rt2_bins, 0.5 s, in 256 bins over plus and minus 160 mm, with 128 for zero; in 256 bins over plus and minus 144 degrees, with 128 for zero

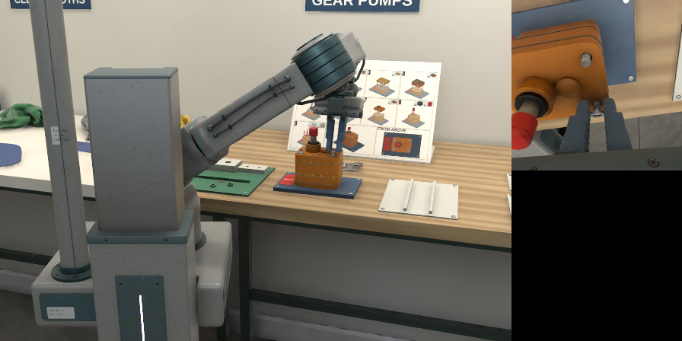R 303 -373 108, -23 10 -97, -38 -92 -1, 14. Camera -1068 -212 492, 95 2 -31, 2 -100 -1

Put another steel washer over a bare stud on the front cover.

0 129 128 128 130 132 128 255
